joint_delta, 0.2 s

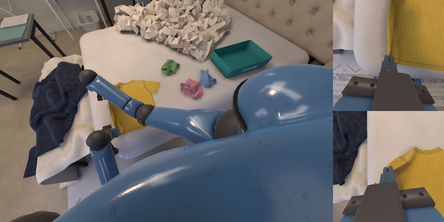R joints -33 49 61 -14 -79 27, 712 138 127, 56 9 -83, 10 -99 -4, 2. L joints -14 -12 140 -4 -100 3, 411 151 55, 47 -5 -88, -14 -99 -2, 3. Torso joints 468. Base. Camera 88 -29 691, 42 -22 -88, -45 -89 0

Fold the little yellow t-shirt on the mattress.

R517492543514470516498 L467503502469495520502 B500500500
